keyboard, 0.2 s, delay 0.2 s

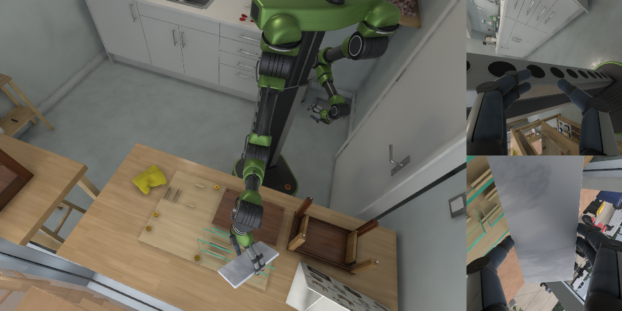R 112 923 163, 27 76 -60, 55 -63 -55, 94, tips 0 -55 145, 12 55 147, -12 55 147. L 554 1085 1055, -48 50 72, 45 84 -28, 41, tips 0 30 146, 12 -29 146, -12 -29 147. Base. Camera 2038, 5 83 55, 100 -6 0

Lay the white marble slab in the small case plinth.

R> d40 f1 w5 i1 q12 j4 x14 L> x1
